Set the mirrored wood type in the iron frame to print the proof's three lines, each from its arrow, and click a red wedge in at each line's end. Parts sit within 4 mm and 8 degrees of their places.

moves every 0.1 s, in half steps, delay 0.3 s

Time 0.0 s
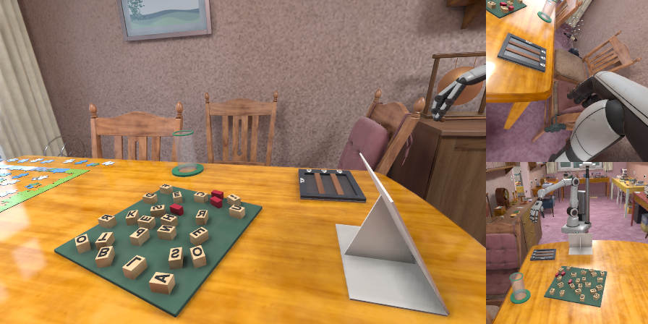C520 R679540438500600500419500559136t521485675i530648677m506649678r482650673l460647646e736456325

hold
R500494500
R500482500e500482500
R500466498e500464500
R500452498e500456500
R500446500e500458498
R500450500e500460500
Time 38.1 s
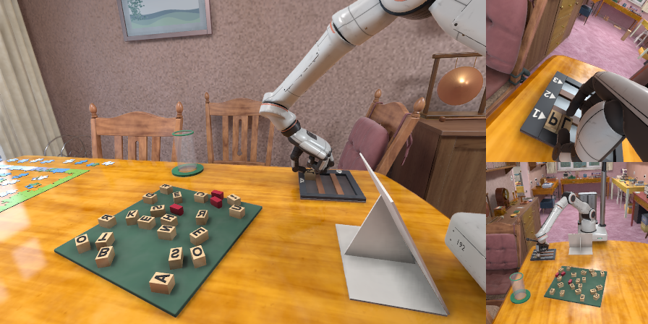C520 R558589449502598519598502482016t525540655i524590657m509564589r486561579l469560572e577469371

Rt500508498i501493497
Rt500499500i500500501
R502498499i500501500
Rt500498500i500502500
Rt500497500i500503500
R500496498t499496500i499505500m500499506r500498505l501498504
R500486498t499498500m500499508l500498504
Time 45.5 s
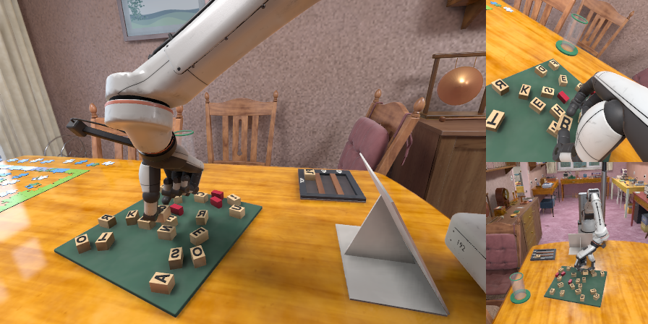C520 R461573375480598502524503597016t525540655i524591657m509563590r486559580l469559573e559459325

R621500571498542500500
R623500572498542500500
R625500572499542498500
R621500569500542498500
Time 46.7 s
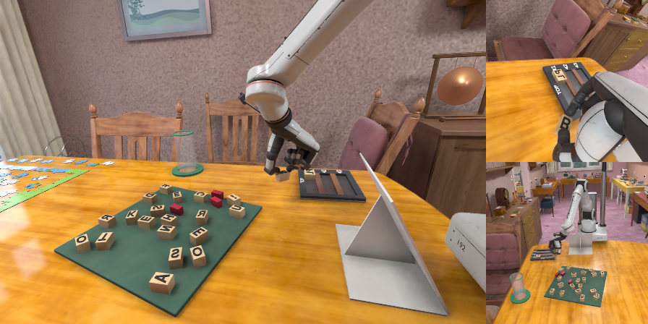C520 R538573421484598515591509541016t525540655i524591657m509564589r486561579l469560572e585446343

R619500569502542500500
R618502569502542499500
R612510565502540499500
R597518558502534500500
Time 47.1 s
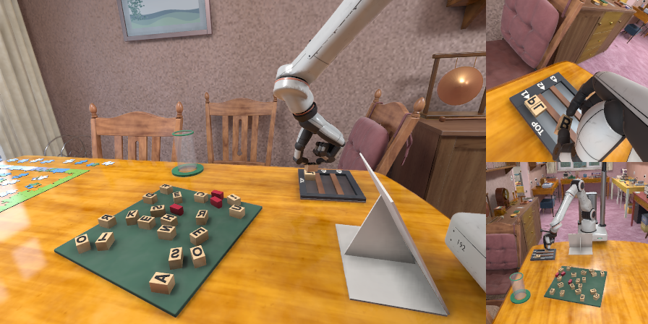C520 R560573435487597518598510515016t525540655i524591657m509564589r486561579l469560572e591446352

R574528542502526499500
R547532525502516499500
R524528512502508499500
R507520504
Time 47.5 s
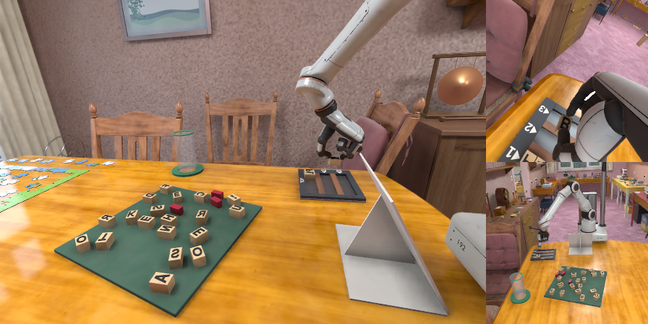C520 R583576448492597521599511488016t525540655i524591657m509564589r486561579l469560572e596451362

R500510500
R500502498
hold
hold
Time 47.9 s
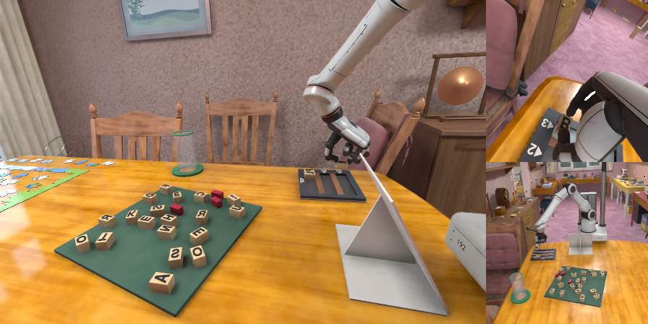C520 R587581451494597522598510483016t525540655i524591657m509564589r486561579l469560572e595453365

hold
hold
R499500498
R499500496
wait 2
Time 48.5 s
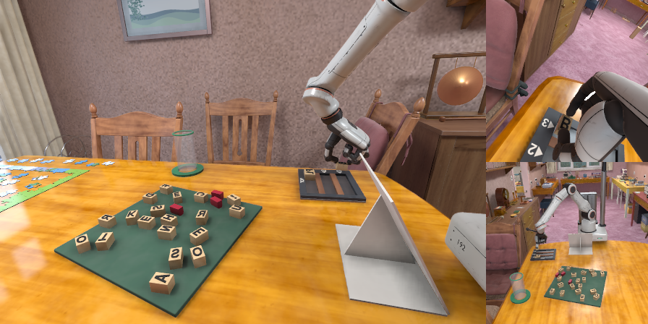C520 R587581451494597523598510483016t525540655i524591657m509564589r486561579l469560572e595453365

hold
R501502494
R502506490498500501500
R502516492
R501522496
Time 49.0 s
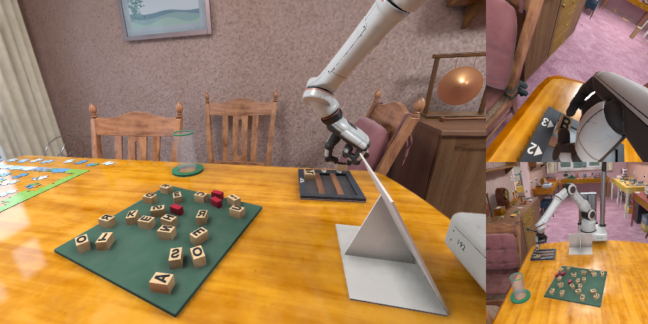C520 R587582451494597523598510483016t525540655i524591657m509564589r486561579l469560572e595453365

R500516498
hold
hold
hold
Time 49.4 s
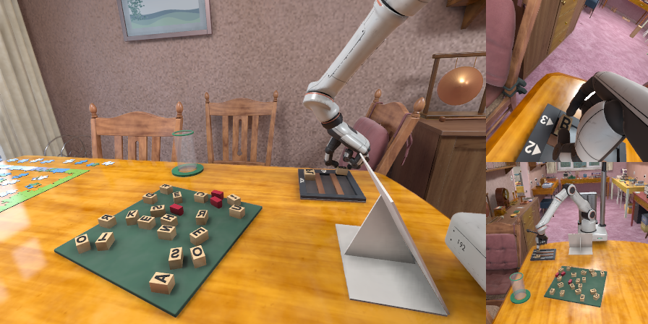C520 R587586450493597522598510483016t525540655i524591657m509564589r486561579l469560572e595454367

R500500498
R500504498
R502508499
R504504499
R504502499500500498500
R500504500499502494500
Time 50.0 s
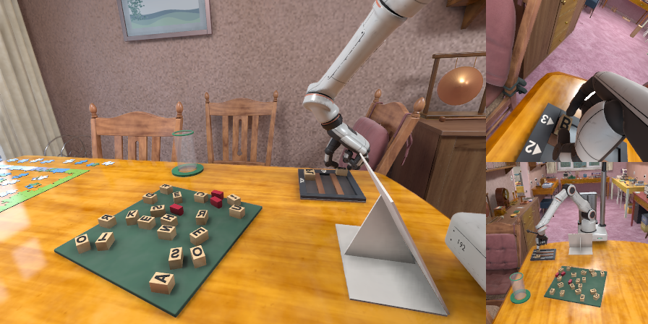C520 R587586450493597522598511483016t525540655i524591657m509564589r486561579l469560572e594455367

R498508500498502489500
R496508501498500489500
R498508501498500491500t500516493i503485493
R498504501499500494500
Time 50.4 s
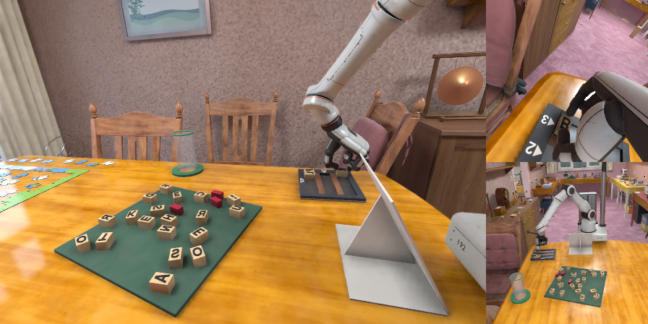C520 R588588450496598521598507482016t525540655i524591657m509564589r486561579l469560572e593457369

hold
hold
hold
Rt501507497i501493497
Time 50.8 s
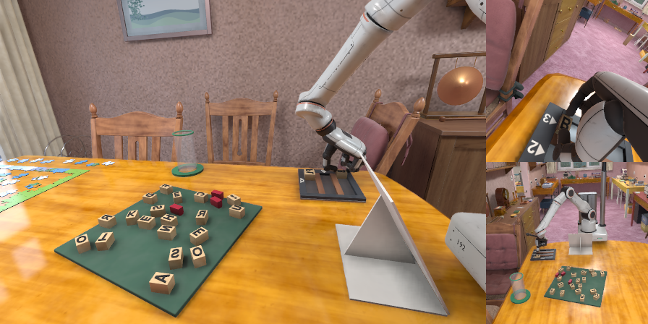C520 R587589451502598520598501482016t524540655i525591657m509564589r486561579l469560572e590460371

Rt500499500i500500501
R502498499i500501500
Rt500498500i500502500
R500498498t500497500i500503500
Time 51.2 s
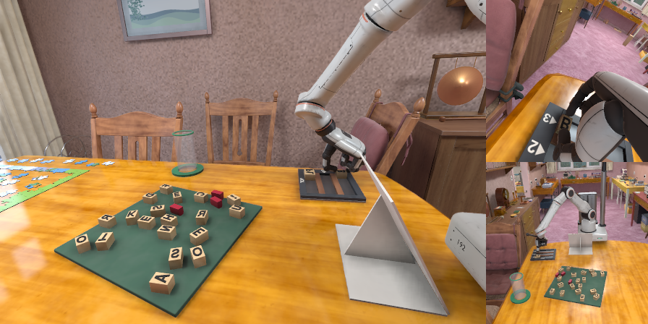C520 R587589451502598520598501482016t524540655i525591657m509564589r486561579l469560572e590460370

R500496498t500496500i499506500m500499505r500499502l500499502
R500486498t500498500i499504500m500499508r500497509l501497507
R497474495500498500500i499502499m500499508r500499507l500498505
R484462490500494500500m500500508r500499504l501498507
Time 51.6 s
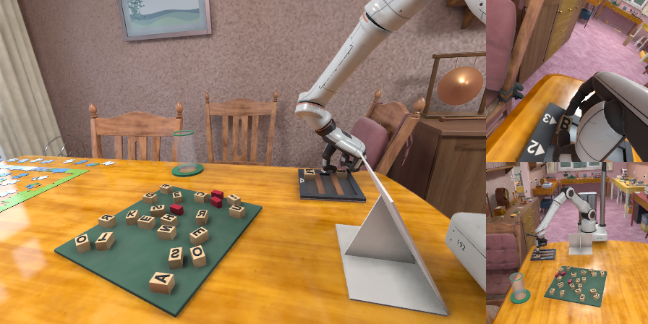C520 R587589451502598520598501482021t524537655i525594657m509564590r486561580l469559573e591459370

R465456482500486500500t500501500m500499507r500497505l500500504
R435460469500476500500m500499506r500497505
R412472455500466500500l501500502
R393486446500460500500r500501502
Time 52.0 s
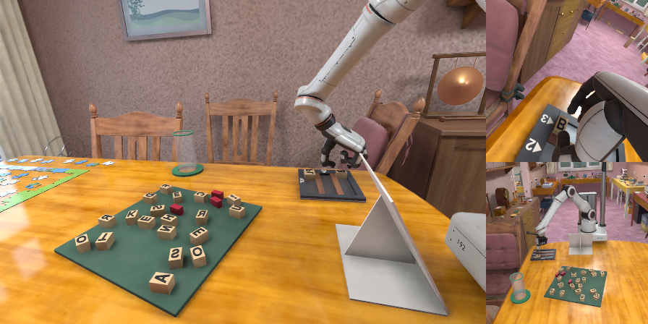C520 R584582449501598520599502488022t524536655i524596656m509563602r486558588l469556581e591455366

R384494442500456500500m500500501r500501502
R382498444498454500500r500501502l500499501
R380498441498454501500l500499501
R380498443500454502500l500499501
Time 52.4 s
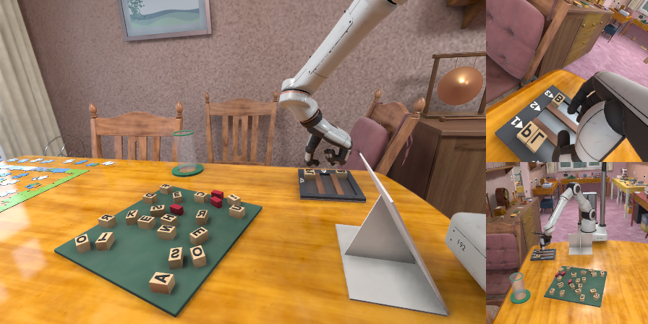C520 R558578436495598519598501521021t524537655i524596656m509562605r486557593l470556583e585451355

R380498441500452502500
R382498442498452501500
R382496444498454501500
R381498446499454504500
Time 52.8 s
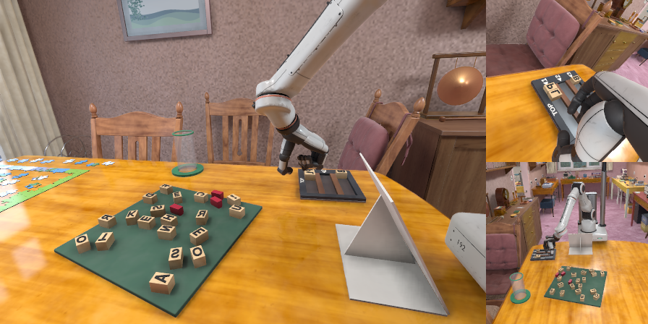C520 R535578425490598517587500549021t524537655i524596656m509562605r486557594l469555584e578450347

R379498445499454504500
R381498446500454502500
R381496446500454502500
R379498445497452503500
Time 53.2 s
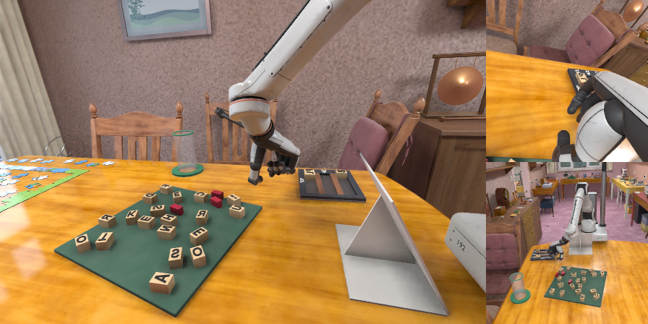C520 R505578411485598511562500578021t524537655i524596656m509562605r486557594l469555584e572452340

R379498445497452503500
R379498445500454502500
R379498445500454502500
R379498447499452504500
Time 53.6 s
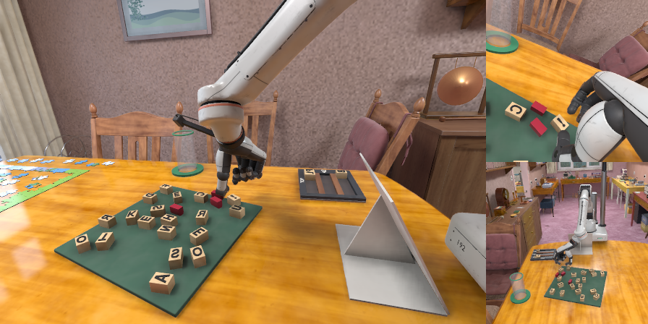C520 R482578400483598506535501594021t524537655i524596656m509562605r486557594l469555584e565456335

R381498448499454504500
R379498447499454504500
R377498447499454504500
R378498449499454504500
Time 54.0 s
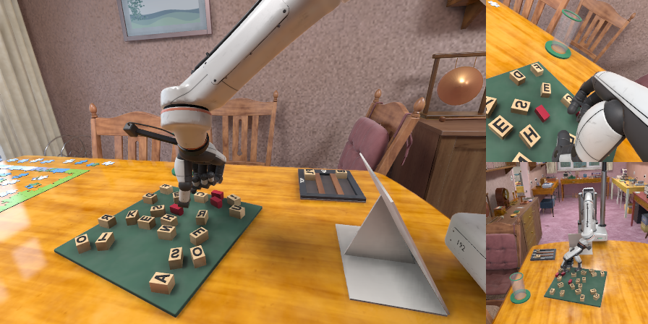C520 R456578387483599500501501600021t524537655i524596656m509562605r486557594l469555584e557462332

R378498449499452504500
R382498450499454504500
R386502453499458504500
R401514458499464504500
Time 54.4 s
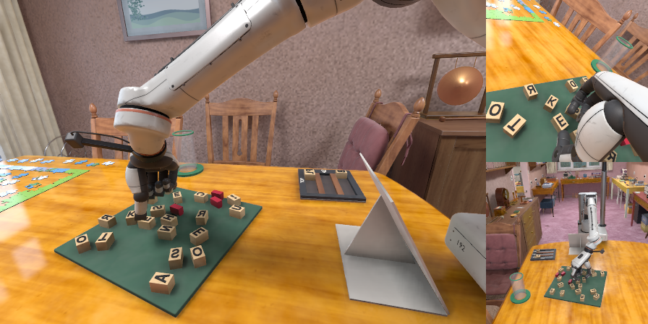C520 R426578373485599493463501593021t524537655i524596656m509562605r486557594l469555584e548474330

R419526469499470506500
R449536482499480506500
R473538494499488506500
R488532499
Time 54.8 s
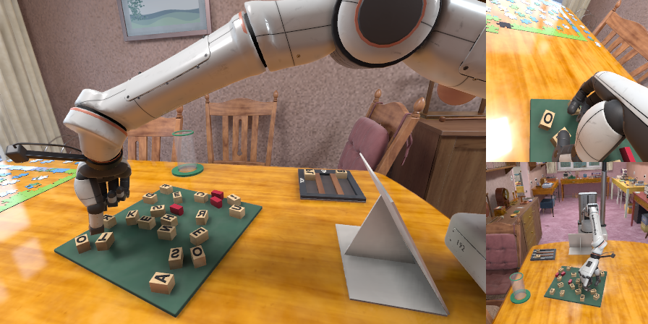C520 R406582363488599489440502580021t524537655i524596656m509562605r486557594l469555584e538494330

R497522505
hold
R503502505
hold
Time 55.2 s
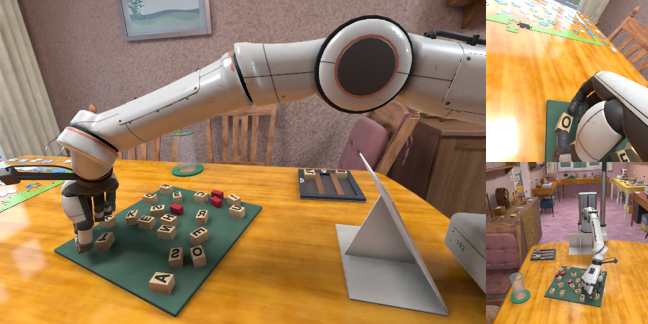C520 R404589363487598488438501578021t524537655i524596656m509562605r486557594l469555584e536501330

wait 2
R504498501
R502498500
R500494500
R500494500500500498500
hold
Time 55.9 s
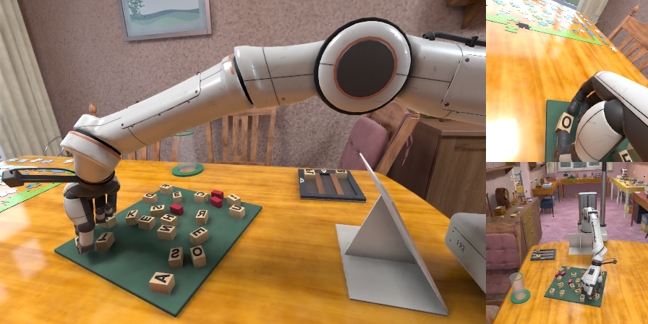C520 R404589363486598488438501578021t524537655i524596656m509562605r486557594l469555584e536501330

hold
R502496500
hold
Rt501505499i501495500
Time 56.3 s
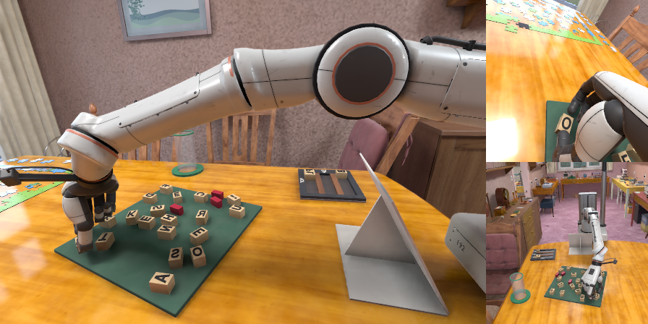C520 R403589363487598488438501578021t524537655i524596656m509562605r486557594l469555584e536503330

R502498500502502500500
Rt500504500i500495500
R502498499500500502500t499499500i500495500
Rt500503498i501495498m500500498r500500498l501500499
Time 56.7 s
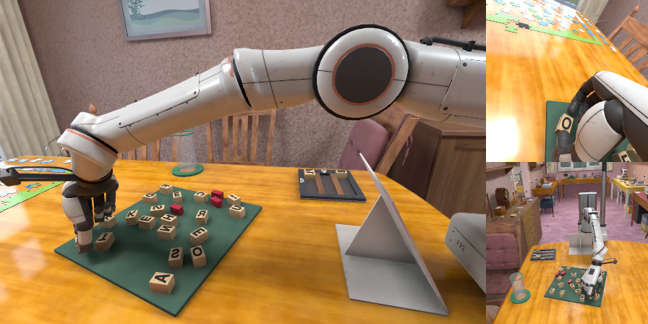C520 R403588363487598488438501578017t524539655i524594656m509562605r486557594l469555584e536503330

R504498501t501509496i502490495m500500495r500500496l501501496
R504492501t502516494i503487493r500500496
R504480501i502487494m500500495r500500496l501501496
R504464501t502518494i502485494m500500496r500500496l501501497
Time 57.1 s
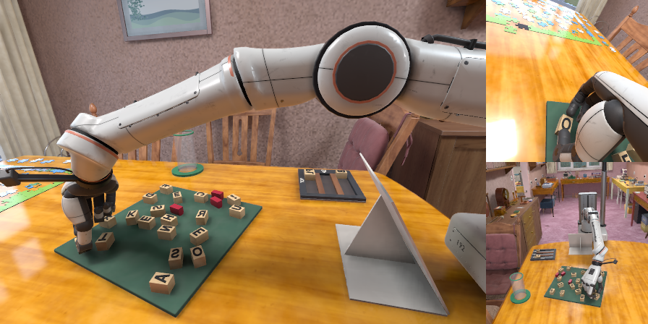C520 R403588363486598488438501579016t524539654i525590656m509562603r486557592l470556583e536502330

R508448502500502500500m500500496r500500496l501501497
R522442509500508500500m500500496r500501496l500501497
R543446518500514498500m500500496r500501496l500501497
R567462528499524498500t501516493m500500496r499501496l500501497
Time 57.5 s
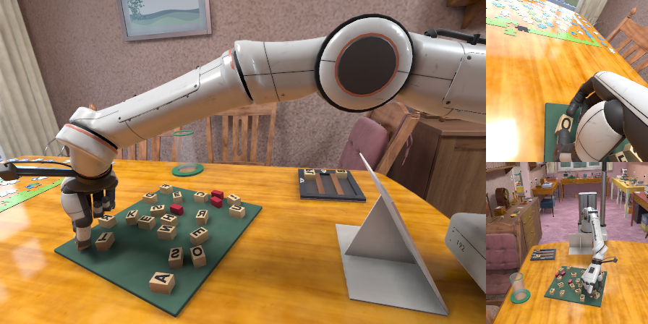C520 R404582363486598489439500579015t524540655i524591657m509562597r486557587l470557578e537498330

R590476537498532500500i503485493m500500496r499501496l500501497
R609488544498540500500
R618494548499544498500t501515493m500502498r500502498l500501498
R622500551499544496500
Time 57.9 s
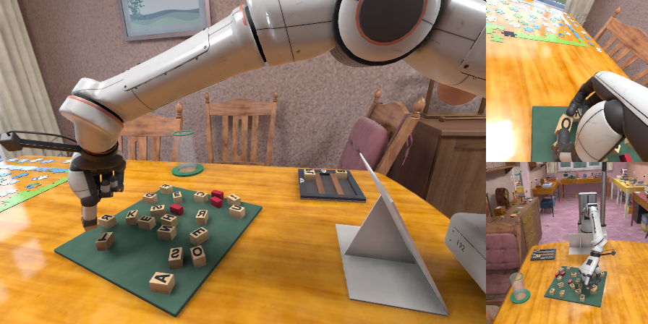C520 R417573369484598490453501588015t524540655i524591657m509562592r486558582l470559574e544480330

R624500551497546495500
R625500552497548497500m500501499r499502499
R625500552499546498500
R625500552499546496500
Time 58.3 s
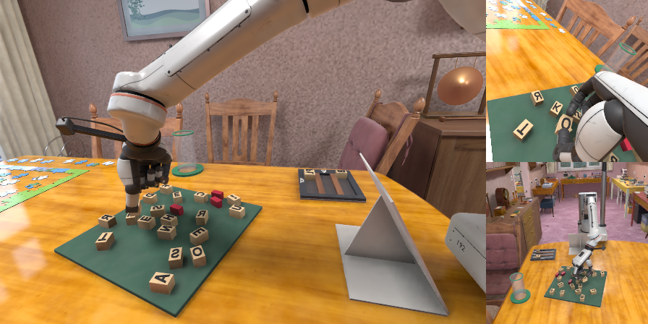C520 R438573378481598494479502598016t524540655i525591657m509564590r486560580l469560572e555465330

R624500551499546496500
R624500551499548498500
R624500551499546498500
R623500553499546498500
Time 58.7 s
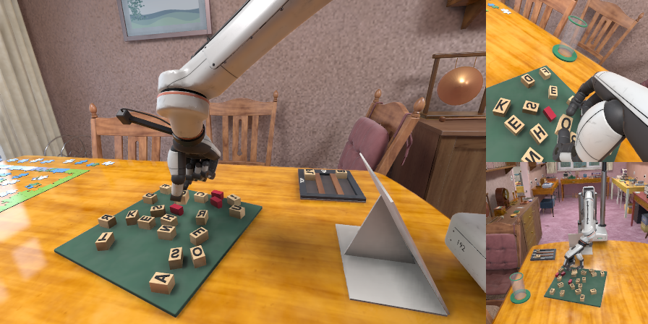C520 R465573390479598499514504599016t524540655i525591657m509565589r485561579l469560572e565455332

R624502551499548498500
R622500551499548498500
R620500551499546498500
R624500551499546498500
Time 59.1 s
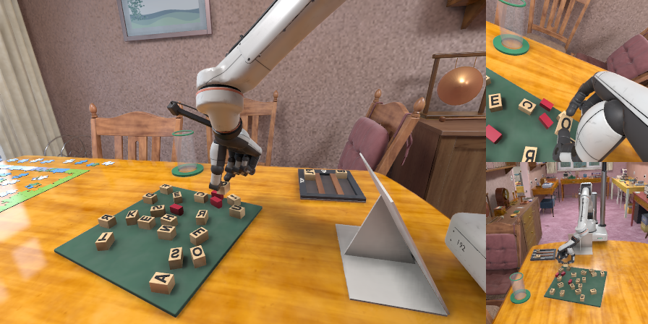C520 R494573403479598505550506586016t524540655i525591657m509565589r485561579l469560572e573450335

R624500551498546500500
R622500551500548500500
R622500551500548498500
R622500549500546498500
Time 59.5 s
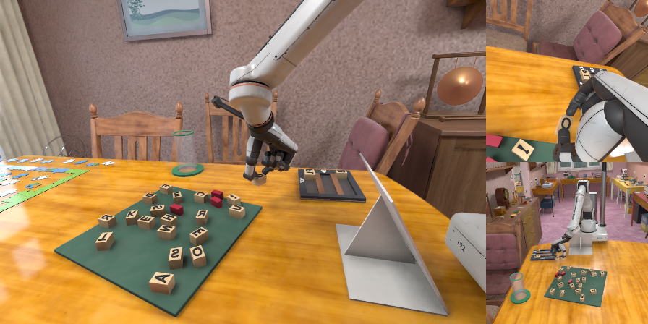C520 R517573413481598510573508568016t524540655i525591657m509565589r485561579l469560572e581446340

R624500551500548500500
R624500551500548500500
R620500551500546498500
R618502550500546498500
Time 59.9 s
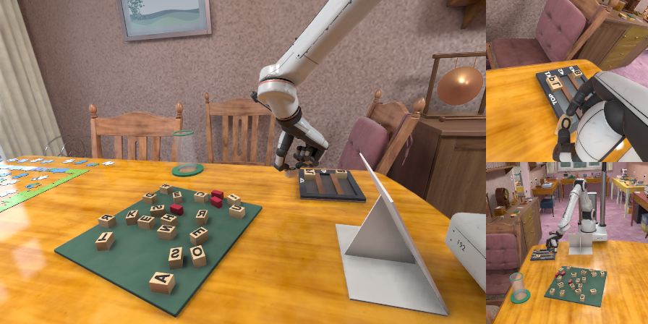C520 R543573424484597515592509539016t524540655i525591657m509565589r485561579l469560572e588445345

R618504550500546500500
R606514545500542500500
R586526536502534499500
R560538524502524499500
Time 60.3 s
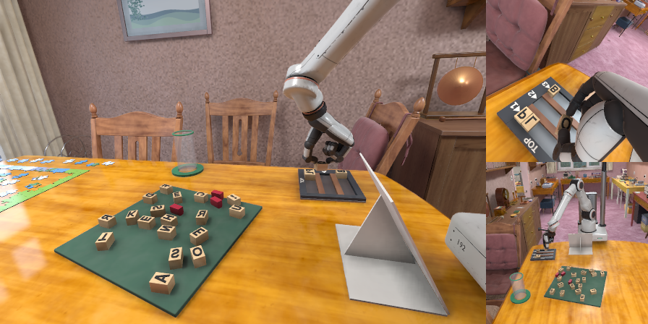C520 R572573437489597520599511502016t524540655i525591657m509565589r485561579l469560572e594446352

R534544512500512498500
R515540506500506498500
R504528501
R500516498
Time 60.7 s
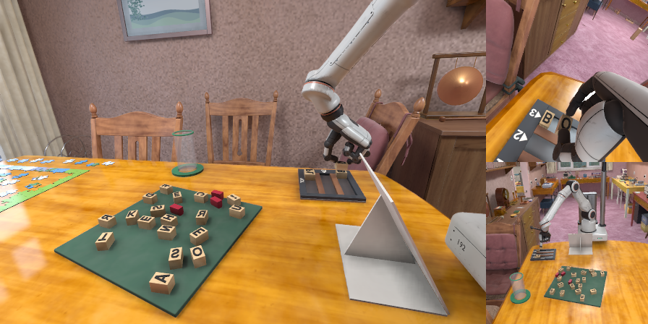C520 R585580443493597522598511484016t524540655i525591657m509565589r485561579l469560572e596450361

hold
hold
hold
R500500500
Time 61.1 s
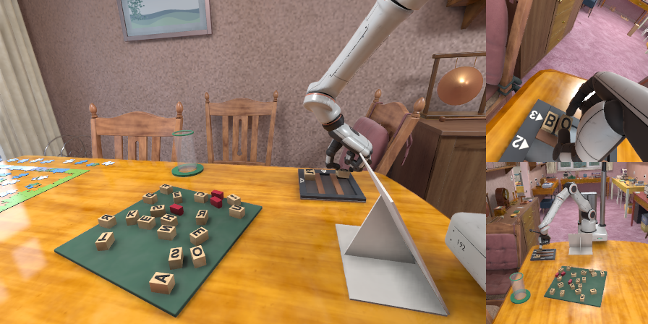C520 R586586443494597522598510482016t524540655i525591657m509565589r485561579l469560572e594452363

R500504502502504500500
R501508502
R504506501500504500500
R504502499
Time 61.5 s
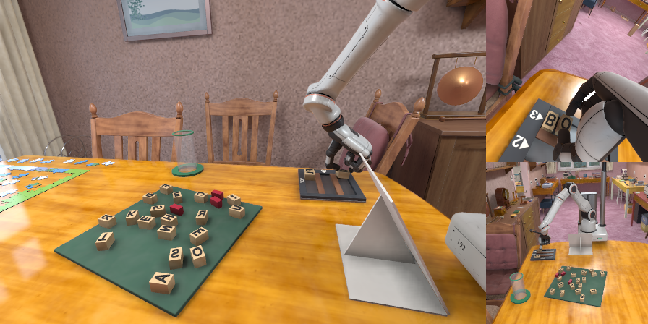C520 R586586444494597523598511481016t524540655i525591657m509565589r485561579l469560572e594452364

R502502499499500496500
R498506500500500492500
R496508501498500489500
R498510501498500489500
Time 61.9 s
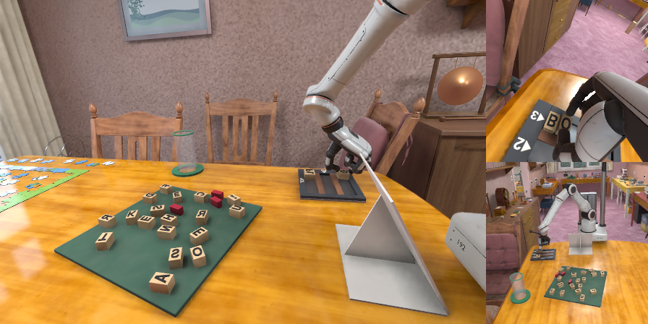C520 R587587444496597522598508480016t524540655i525591657m509565589r485561579l469560572e594454365

R498508501500500492500
hold
hold
Rt501512495i501489495
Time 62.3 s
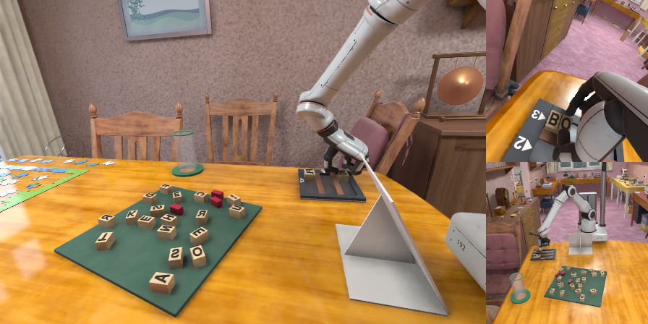C520 R586589445503598521598502480016t524540655i525591657m509565589r485561579l469560572e590457368

Rt500504499i500496499
Rt500499500i500501500
R500498498t500498500
Rt500497500i500503500
